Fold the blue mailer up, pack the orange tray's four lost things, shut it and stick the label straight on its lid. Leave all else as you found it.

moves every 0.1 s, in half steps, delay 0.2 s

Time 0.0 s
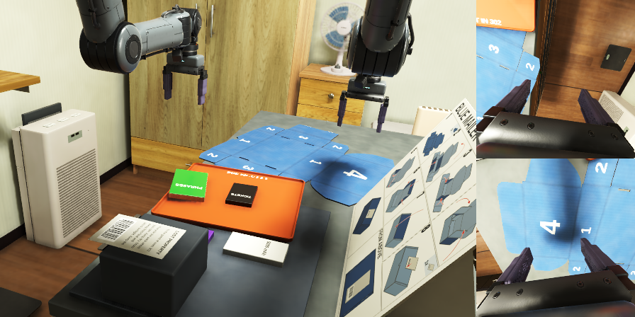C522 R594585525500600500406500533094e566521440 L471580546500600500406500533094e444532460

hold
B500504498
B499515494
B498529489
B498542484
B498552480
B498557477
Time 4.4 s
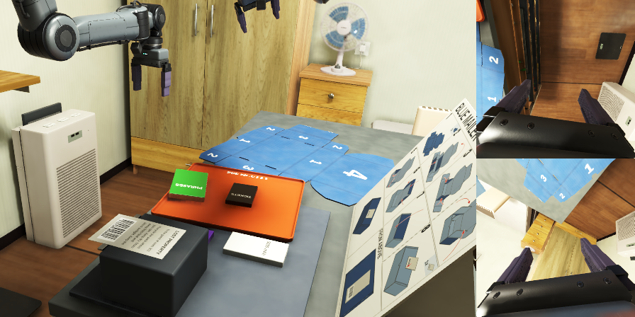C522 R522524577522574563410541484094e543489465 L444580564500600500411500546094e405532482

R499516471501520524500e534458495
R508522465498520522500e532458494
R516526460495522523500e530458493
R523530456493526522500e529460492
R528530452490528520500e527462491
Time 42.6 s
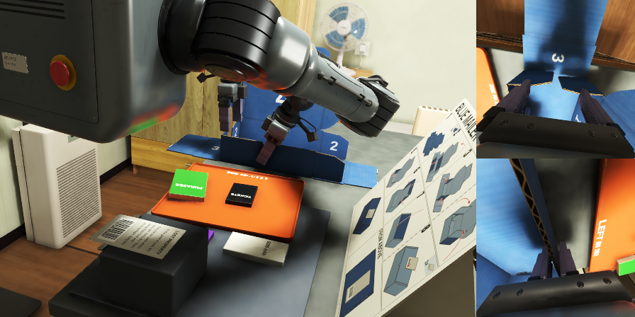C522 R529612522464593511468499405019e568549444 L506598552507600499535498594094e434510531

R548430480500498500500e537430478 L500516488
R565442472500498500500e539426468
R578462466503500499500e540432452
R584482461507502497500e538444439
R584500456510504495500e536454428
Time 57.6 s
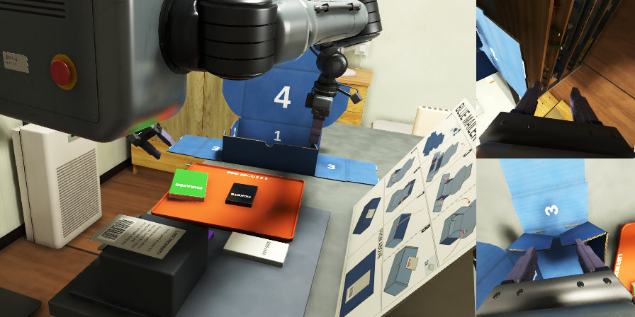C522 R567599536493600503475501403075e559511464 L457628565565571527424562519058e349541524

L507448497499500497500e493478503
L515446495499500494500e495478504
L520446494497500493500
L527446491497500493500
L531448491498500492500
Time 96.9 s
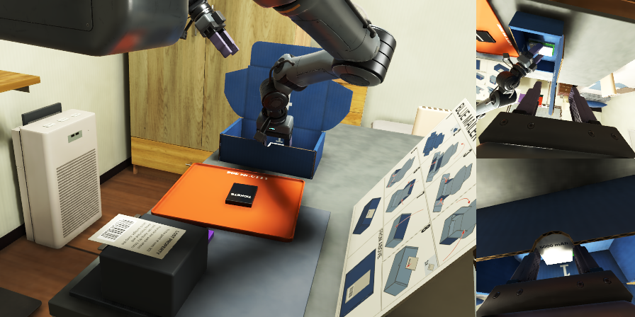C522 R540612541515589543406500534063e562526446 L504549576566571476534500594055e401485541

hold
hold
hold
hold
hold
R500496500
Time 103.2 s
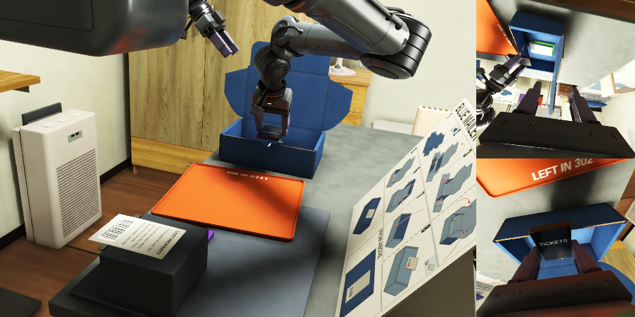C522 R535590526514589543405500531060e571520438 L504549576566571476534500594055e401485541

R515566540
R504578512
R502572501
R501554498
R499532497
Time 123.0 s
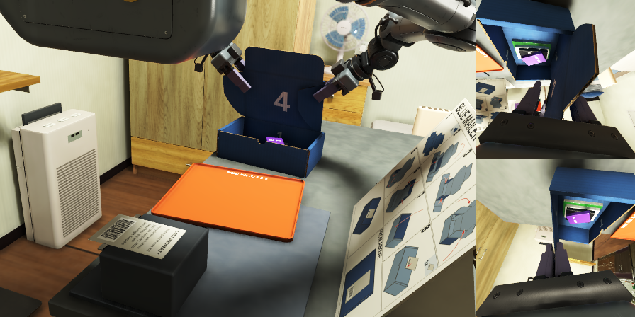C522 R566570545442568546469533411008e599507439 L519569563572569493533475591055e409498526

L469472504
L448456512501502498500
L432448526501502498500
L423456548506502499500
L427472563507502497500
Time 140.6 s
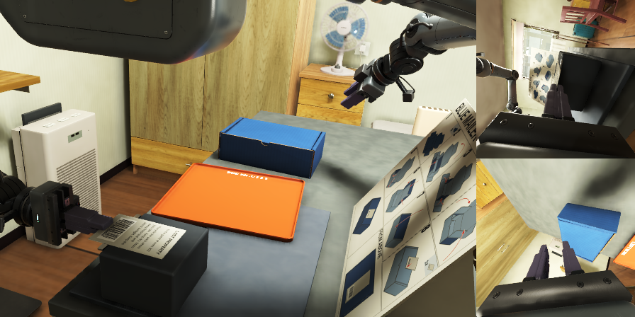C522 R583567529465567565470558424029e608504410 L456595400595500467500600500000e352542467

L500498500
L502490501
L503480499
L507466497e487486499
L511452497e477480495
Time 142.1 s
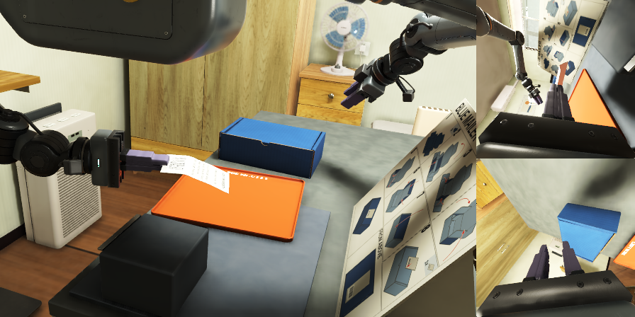C522 R583567529465567565469558424029e608504410 L478577431600503504497600499000e352542468

L562502608499462502500e547546485
L561502607498462503500e555548485
L559502605500462504500e562546484
L558504607501462503500e570548483
L559502605499464502500e577546482
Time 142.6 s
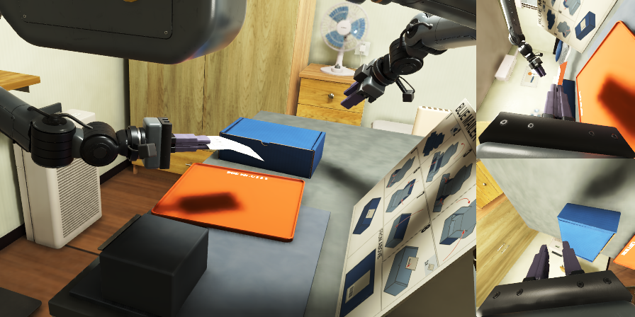C522 R583567529465567565470558424029e608504410 L495577461592506538496600496000e363553465

L559502605499464502500e583542484
L559504605501464503500e591536486
L557506604501464503500e597532488
L556506603499466502500e600526492
L557508602499468502500e603518494
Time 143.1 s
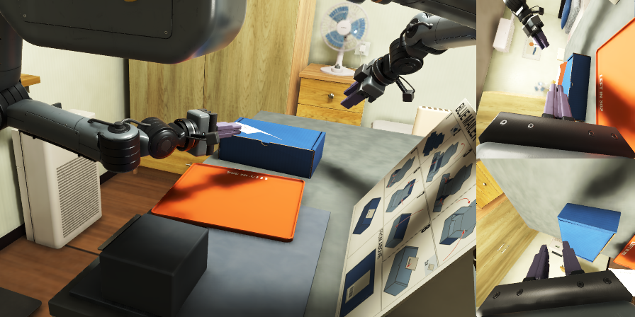C522 R583567529465567565469558424029e608504410 L510578490574507567496600495000e385565461

L558508603499470502500e609510495
L557510602499470502500e614502496
L557510602501468503500e621492498
L554508595501470503500e623482499
L545506575499476502500e601476509
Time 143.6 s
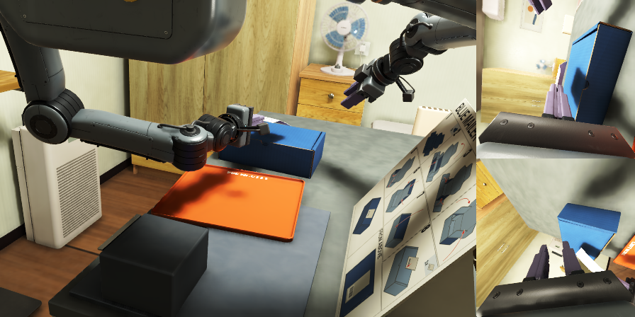C522 R583567529465567565469558424029e608504410 L525581519551508586497600493000e414569460

L531504552499484502500e574476521
L514502527499492502500e539484517
hold
L499502497500500500500
L501500498
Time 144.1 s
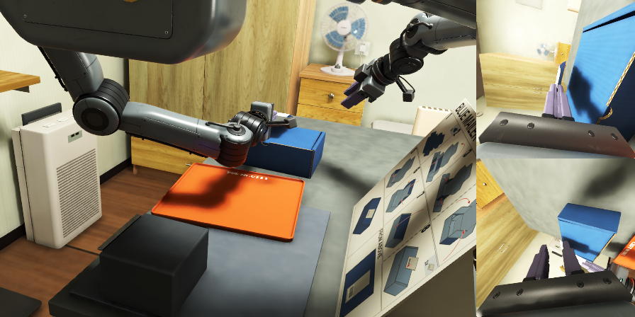C522 R583567529465567565470558424029e608504410 L534582534536509593497600492000e437563463

hold
hold
hold
Le500498514
Le502490534
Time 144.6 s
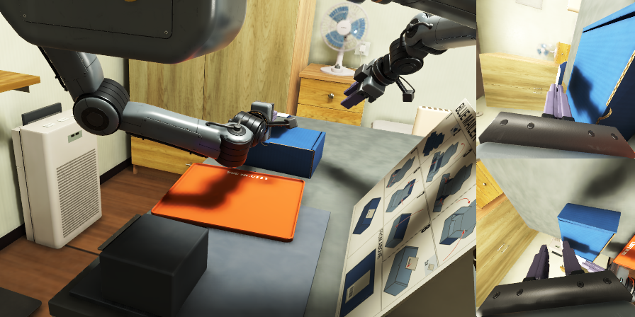C522 R583567529465567565470558424029e608504410 L534582534536509593497600492000e437563463

Le503484544
Le506480546
Le507480545
Le508478543
Le512476541
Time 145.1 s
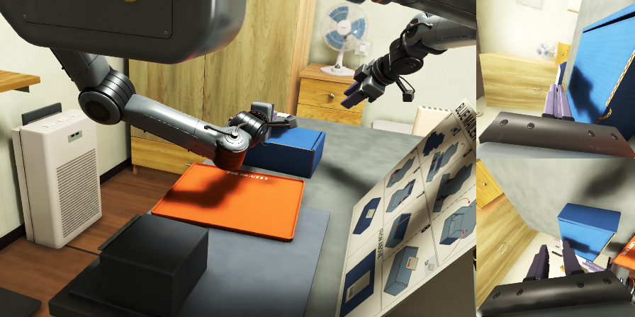C522 R583567529465567565470558424029e608504410 L534582534536508593497600492000e438560472

R491504506496500502472 L504504498e515478528
R477514518491500504500 L510510492e518488509
R460526534486502508500 L516516486e521496489
R444536548482504510500 L519524481e523502474
R433542555478506512500 L518528483e521502471
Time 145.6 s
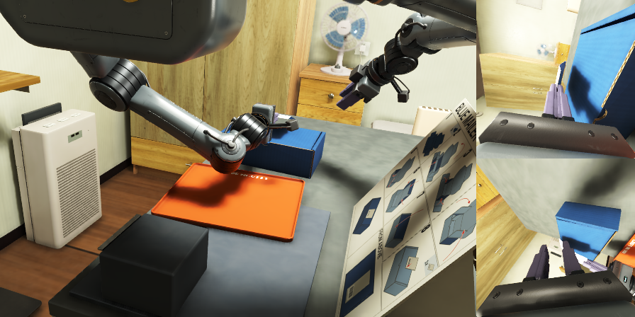C522 R579569532464570562468554422029e608505413 L535583533536508593497600492000e441555480

R427544556475506513500 L508530491
R427542553476506511500 L500530496
R422544545475506510500 L497528493
R420544537475506510500 L498524492
R418544533478506509500 L498520496
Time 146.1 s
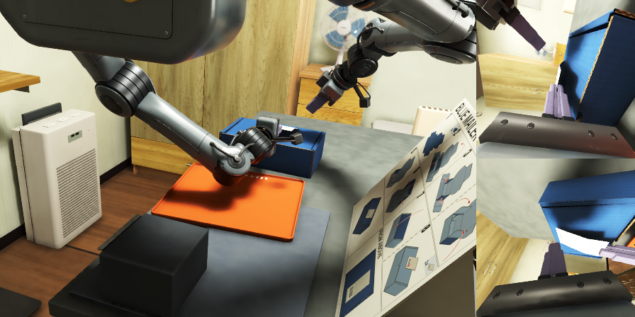C522 R560581546458577548459532414000e598512437 L538591530536508593497600492000e446556473

R436542523481504507500 L499512497
R465536511 L499504497
R491530504497502501500
R500526500
R500518500
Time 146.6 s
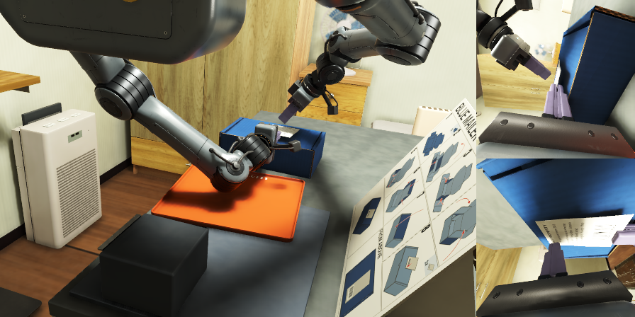C522 R544592552455581537455515412000e584516455 L537594529536508593497600492000e447557470

R500512500 L499500502
R502508501
R500504500
hold
hold
R500508500 L500496500500502500512
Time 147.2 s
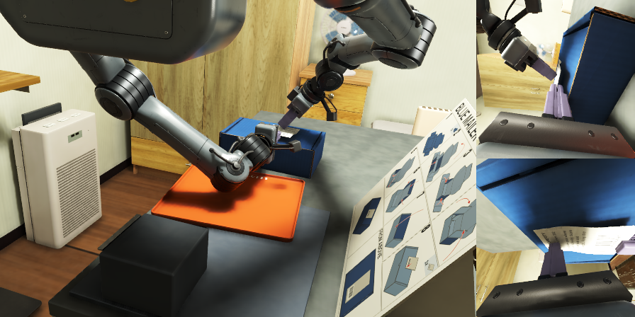C522 R544596552455581537454515412000e583518455 L538594529536509593497600492000e447557470

R500514500 L500494500
L501494498
L499494497
L499496494
L495500492
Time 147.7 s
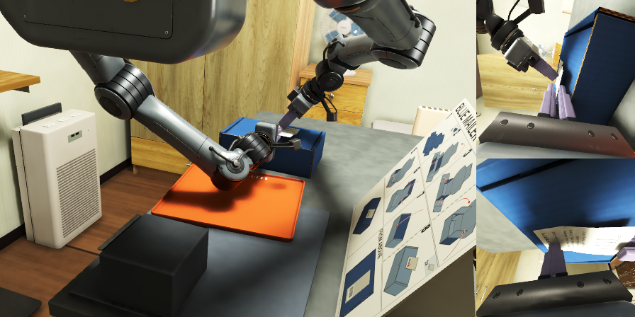C522 R544596553455581537454515412000e582518455 L538593529536509593497600492012e446557471

L491502485
L489500476
L484498462
L476496452497500501500
L464482456488500504500e454522495
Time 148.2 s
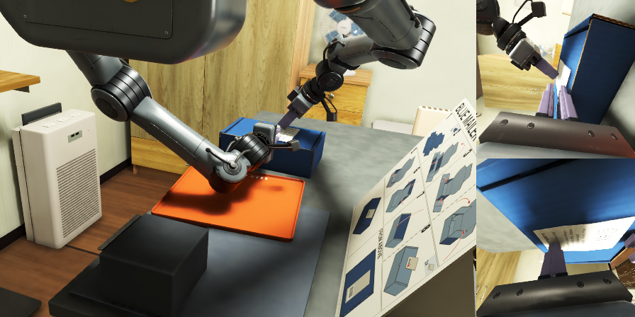C522 R544596553455581537454515412000e582518455 L536593525537508593497600492012e445558471

L450462466480498509500e429530489
R497500493 L441448470476498511500e424534471
R494486487 L439444466474500512500e430534449
R487482468 L445450470478500509500e449528438
R480488450 L459460479482500505500e472518440
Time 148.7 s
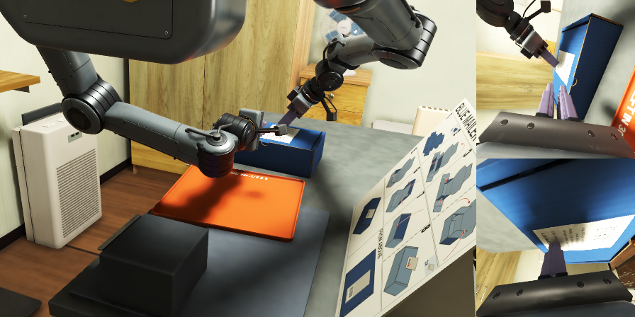C522 R544595552455581537454515412000e583518455 L524584514535526590490597476012e431564467

R483508452 L477476488491500504500e488508459
R488522474 L492492495
R495522492
R498514499
R501512498
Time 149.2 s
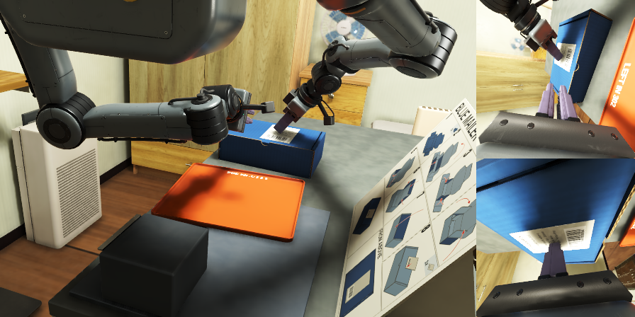C522 R540596542455581537454515413000e589520447 L516577509534538586486593465012e422569455

R499512497
R499500494
R496486488e510490495
R488480471e519490481
R481488451e525496464
R480508452e517506466
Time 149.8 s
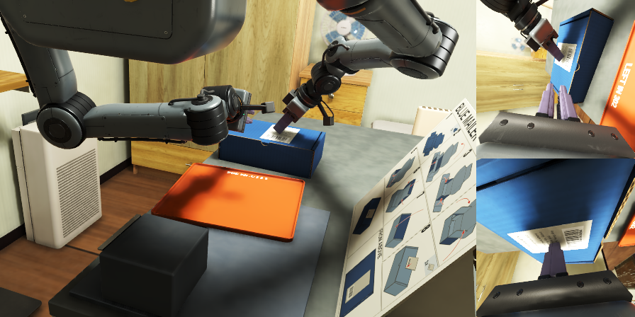C522 R539595541455581537454515412000e590520446 L516577510534537586486593466012e423569455

R489524472
R495522492
R499516497
hold
hold
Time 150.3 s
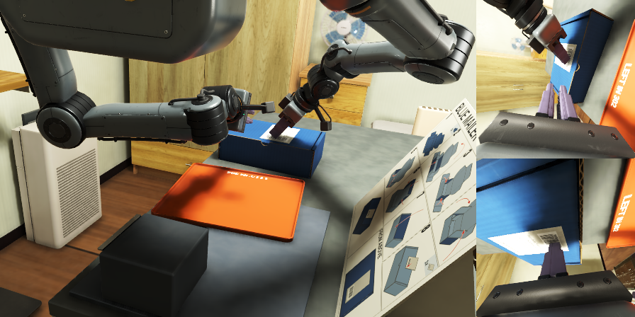C522 R536596532455581537454515413000e593521439 L516577509534537586486593466012e423568455

hold
R498492499498500499530 L498500499500498500538
R499472497
R505442492
R516426479
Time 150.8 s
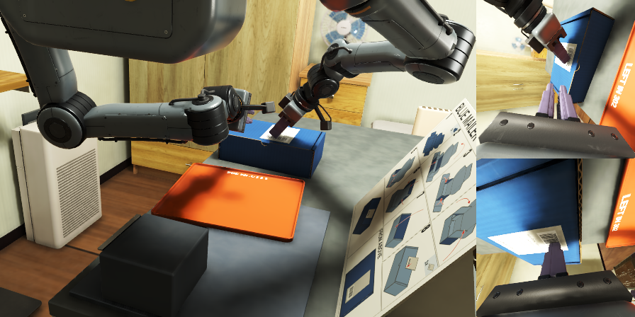C522 R536595532455581537454515412000e593521439 L516577509534537587486593466012e423569455

R521422466
R524432458
R522448462
R516462475
R509480486
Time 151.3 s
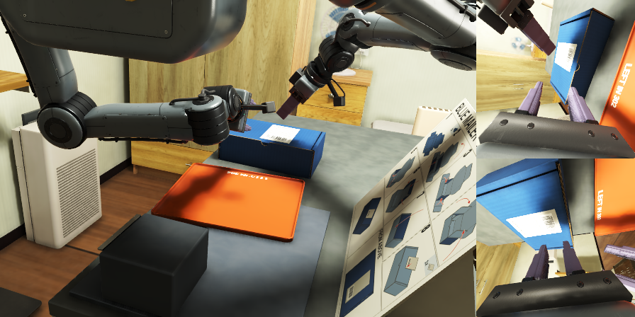C522 R541577524455581537454515413030e600513432 L516577509534537587486593465050e423569454

hold
hold
hold
hold
hold
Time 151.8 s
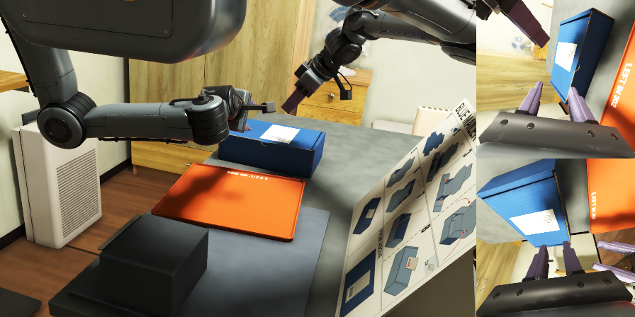C522 R543573522455581537454515412030e602511428 L516577509534537587486593465050e423569454

hold
hold
hold
hold
hold
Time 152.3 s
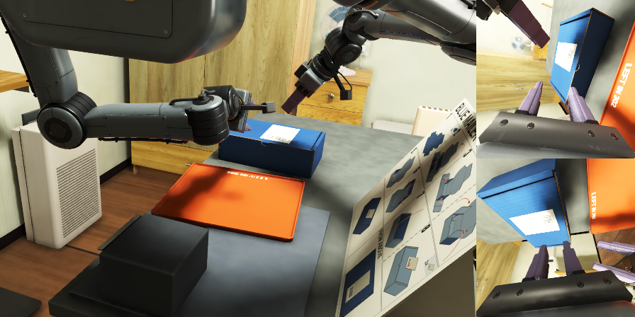C522 R543573522455581537454515412030e602511428 L516577509534537587486593465050e423568454

done
